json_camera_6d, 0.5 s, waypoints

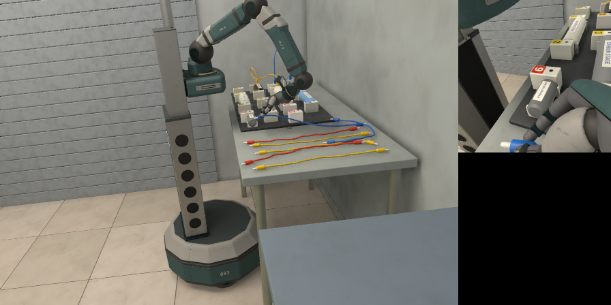R 145 -166 1581, -64 77 6, -14 -19 97, 1, tips 17 35 125, 16 56 126, 7 45 63. Base. Camera 1371, -10 -92 -39
{"arm": {"position": [0.145, -0.166, 1.581], "rotation": [-0.759, -0.609, -0.230, -0.140, -0.192, 0.971], "gripper": 0.001, "thumb": [0.017, 0.035, 0.125], "index": [0.016, 0.056, 0.126], "middle": [0.007, 0.045, 0.063]}, "base": [0.000, 0.000, 0.000]}

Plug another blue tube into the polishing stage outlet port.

{"arm": {"position": [0.173, -0.269, 1.674], "rotation": [-0.948, -0.290, -0.135, -0.189, 0.168, 0.967], "gripper": 0.000, "thumb": [0.017, 0.052, 0.119], "index": [0.019, 0.039, 0.119], "middle": [0.007, 0.045, 0.063]}, "base": [0.000, 0.000, 0.000]}
